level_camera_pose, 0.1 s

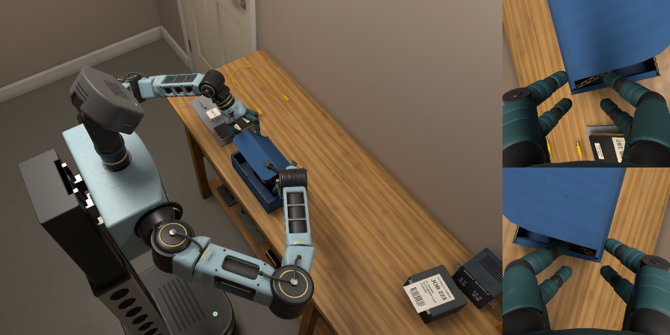R 84 1119 741, 2 83 56, 58 -46 67, 38, tips 19 -26 131, 19 28 131, -19 25 131, -19 -26 131. L -37 1120 936, 52 83 -23, -85 47 -23, 37, tips 19 26 131, 19 -28 131, -19 -26 131, -19 26 131. Base. Camera 1252, -2 82 58, 100 3 0
R521780435502583556558454567038t500500500i500500500m500500500r500500500 L491780484552583477415547477037t500500500i500500500m500500500r500500500 B500500500

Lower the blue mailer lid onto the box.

R519784434511579561548443566035i500497499 L488784483560578483420558485034i500503499r500499500
